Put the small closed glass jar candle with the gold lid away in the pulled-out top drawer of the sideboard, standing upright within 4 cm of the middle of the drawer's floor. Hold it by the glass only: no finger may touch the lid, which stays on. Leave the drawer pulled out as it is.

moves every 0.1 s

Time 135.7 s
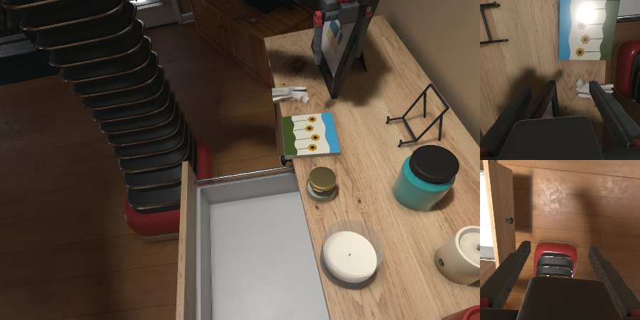C553 R372579286500600500400500491080e347512329 L539612398500600500400500491080e496536422

R498499502 L499498501
L498499494499499500500
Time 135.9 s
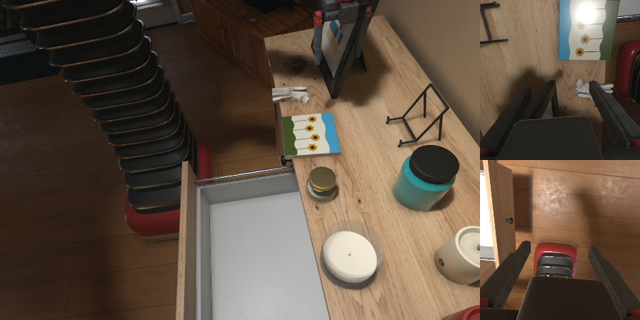C553 R372579286500600500400500491080e347512329 L539612398500600500400500491080e496536422

L496500483497497499500
L492502466493495499500
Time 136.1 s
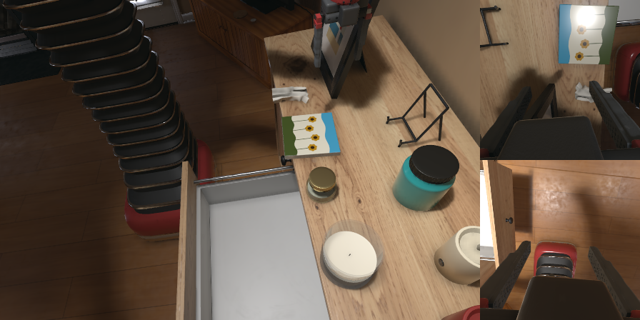C553 R372579286500600500400500491080e348512329 L539612396500600499400500490080e496536421

L488503453489492498500
L484505444486490497500
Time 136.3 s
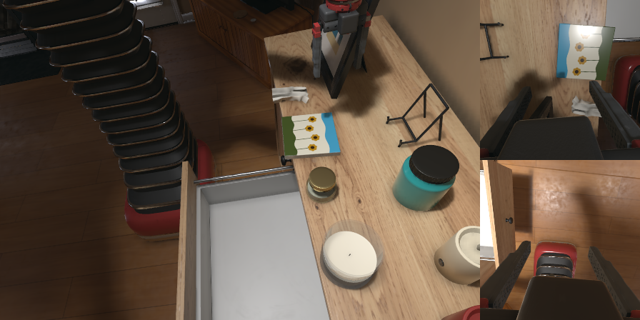C553 R372579286500600500400500491080e348512329 L538612389501600494401500486080e495538419

L481505440484489497500
L482503449485491497500
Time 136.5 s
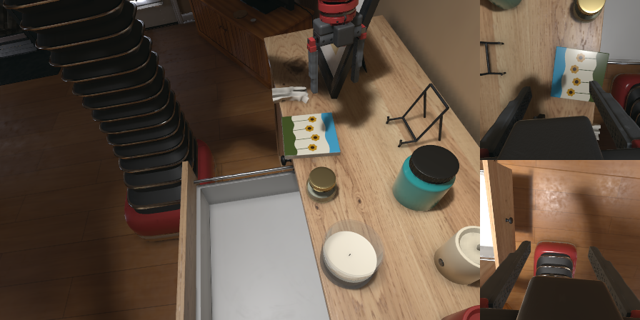C553 R372579286500600500400500491080e348512329 L534614376504598483402500478080e492542417

Re502501499 L485501466489494498500e485520497
R499499502 L491499479492497498500e487521496
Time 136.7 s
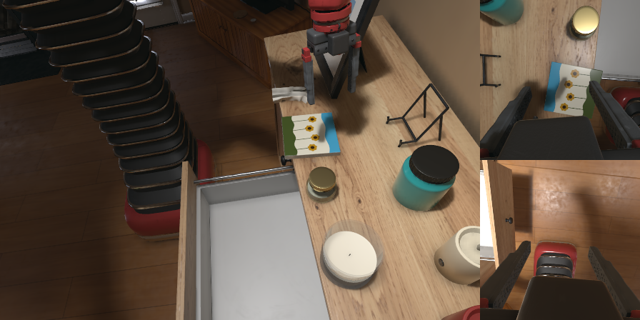C553 R372579286500600500400500492080e347512329 L531614370506597477403500475080e489545417

L495495481494500497500e487529486
L495497486495499498500e483539476
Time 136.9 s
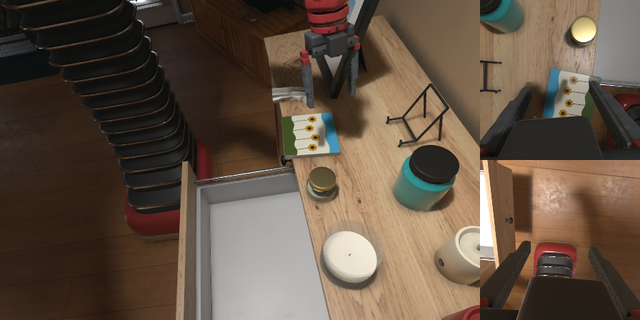C553 R372579286500600500400500492080e348512329 L531613367508596474403501475080e487549415

L493501491496497499500e481538473
L491505495496496500500e483530478
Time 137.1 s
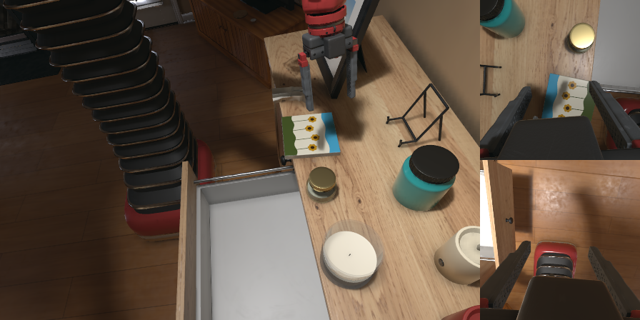C553 R372579286500600500400500491080e348513329 L530614365509595472404501473080e483556411

L492505494496497500500e486521482
L492502491497498500500e488515481
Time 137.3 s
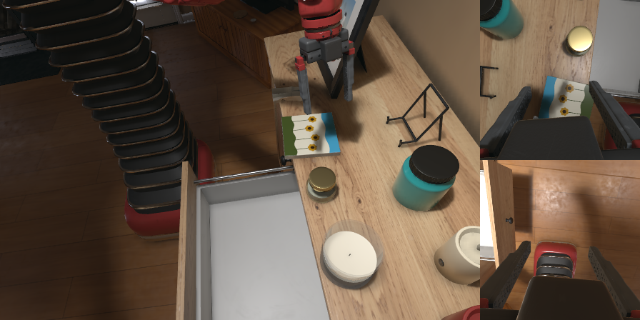C553 R372579286500600500400500491080e348512329 L529615364509595469404500471080e480560408

L493500490497498499500e489512481
L490500482495497498500e480516472
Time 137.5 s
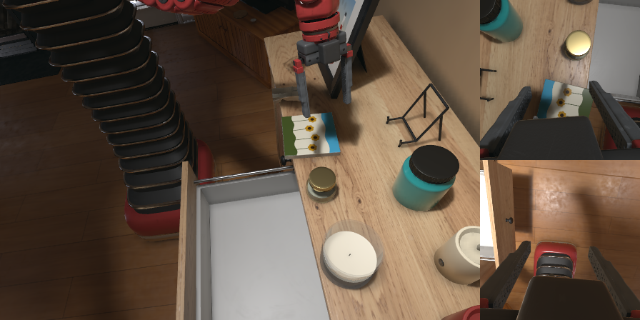C553 R372579286500600500400500491080e348512329 L528615362510594468405500470080e478562405

L483501472491495496500e466522460
L477503465488493496500e457527453
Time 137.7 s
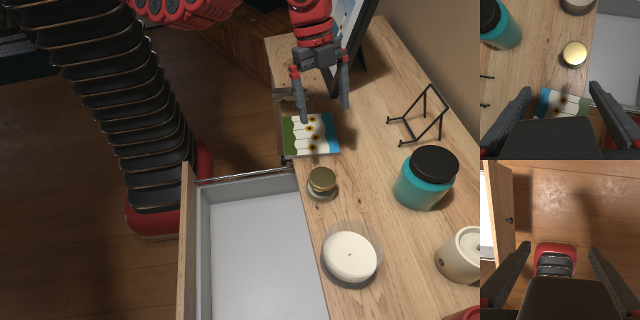C553 R372579286500600500400500492080e348512329 L526615358513592464405501468080e473565399

L475504467488493496500e458527457
Re502501499 L479503475491494497500e466521469
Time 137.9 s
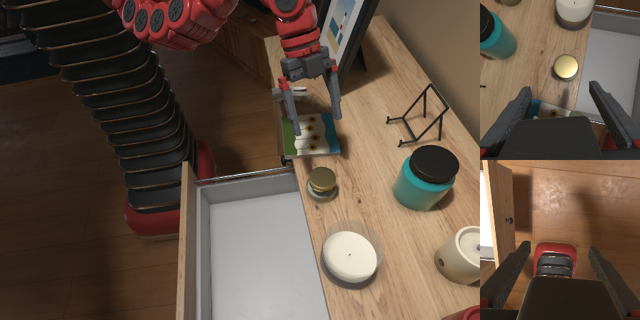C553 R372579286500600500400500492080e348512329 L521616350517588456407500463080e465570391

L488501486
hold
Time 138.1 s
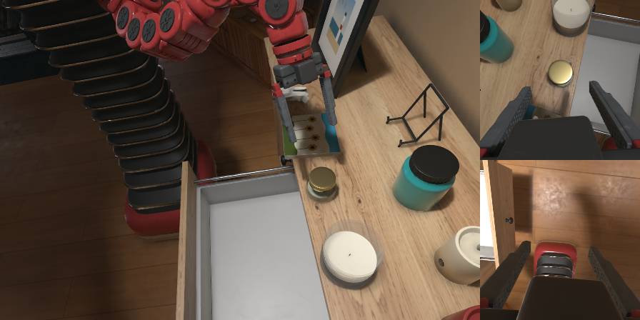C553 R372579286500600500400500491080e348513329 L519616348519587454408499461080e461573387

L499499499500499499500
hold
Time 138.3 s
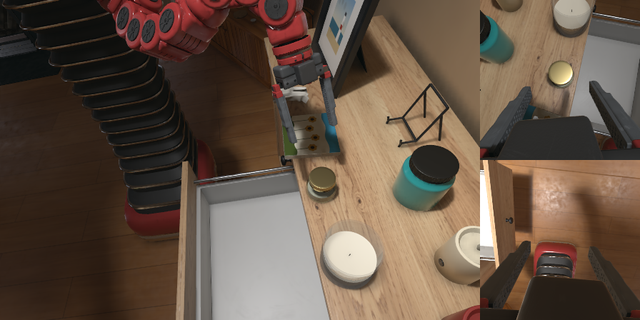C553 R372579286500600500400500491080e348513329 L519616348519587454408500461080e460573387

hold
hold
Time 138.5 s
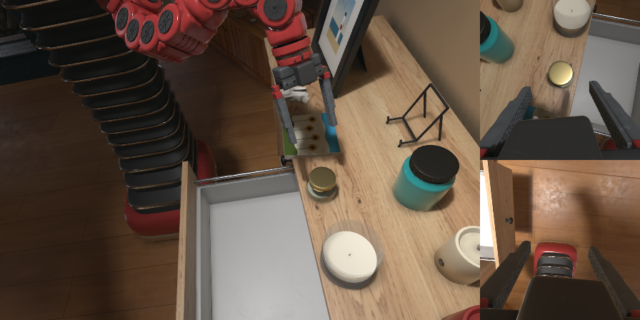C553 R372579286500600500400500492080e348513329 L519616348520587454408500461080e460573386

hold
L499498502
L498497503
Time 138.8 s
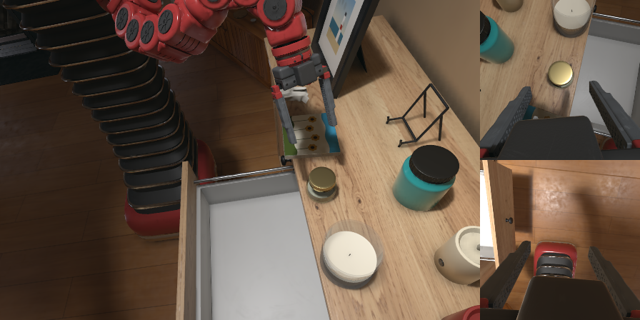C553 R372579286500600500400500492080e348513329 L519616348520587454408500461080e460573386

hold
L498497502
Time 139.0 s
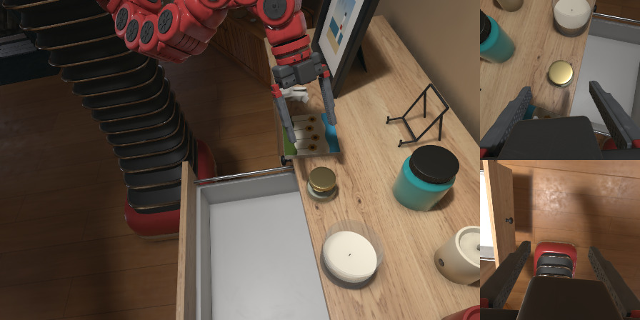C553 R372579286500600500400500491080e348513329 L519616348520587454408500461080e460573386

hold
hold
R498501502 L499501501
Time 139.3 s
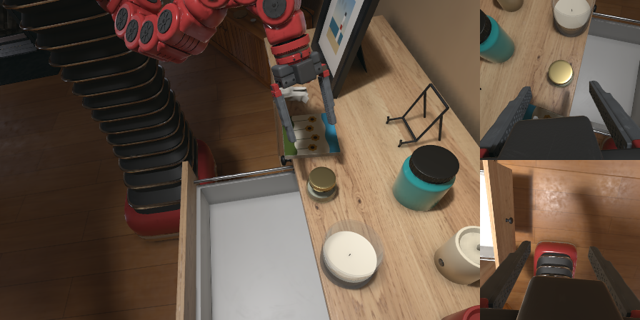C553 R372579286500600500400500491080e348513329 L519616348520587454408500461080e460573386

R498508502e501509500 L499507501e501510501
R498517502e501518500 L499516501e501519500
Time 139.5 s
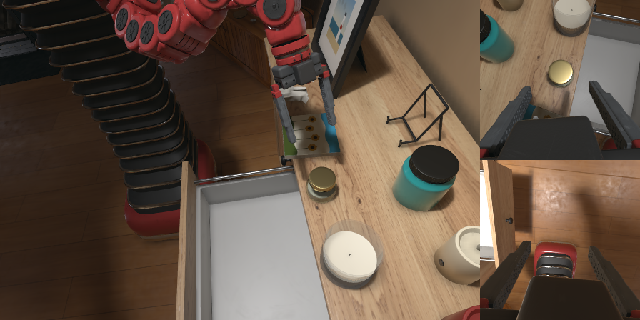C553 R372580286500600500400500492080e348513329 L519617348520587454408500461080e460574386

R498525502e501527500 L499525501e501527500
R499529502e501531499 L499529500e500530500
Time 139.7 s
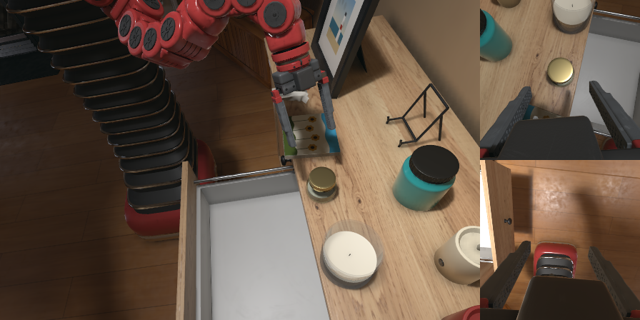C553 R372583286500600500400500492080e348517329 L519620348520587454408500461080e460578386

R499529502e500531499 L499529500e500530500
R498524502e501527499 L499523501e501526500
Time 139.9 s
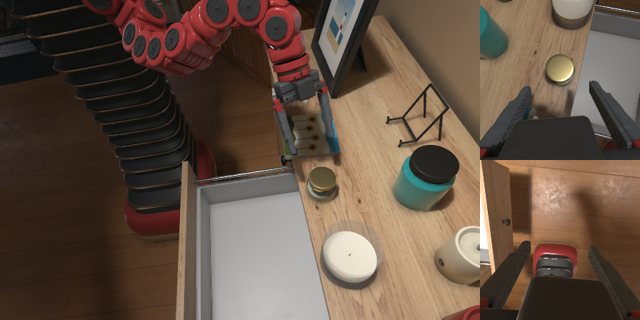C553 R372590286500600500400500492080e347523329 L519627348520587454408500461080e460583386

R498515502e502519500 L499514501e501519500
Re502510500
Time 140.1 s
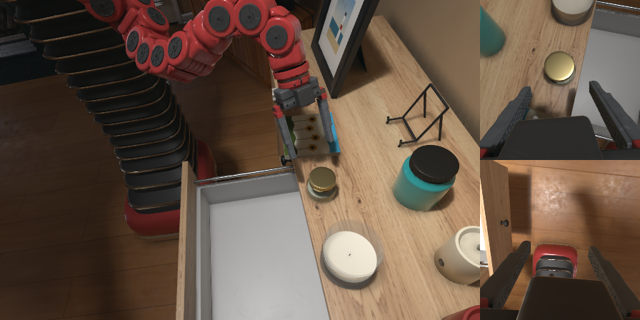C553 R372594286500600500400500492080e347527329 L519630348520587454408500461080e460587386

R499501502
hold
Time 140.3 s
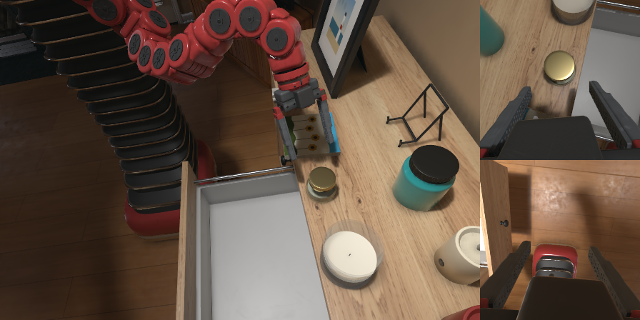C553 R372594286500600500400500491080e348527329 L519631348520587454408500461080e460588386

hold
hold
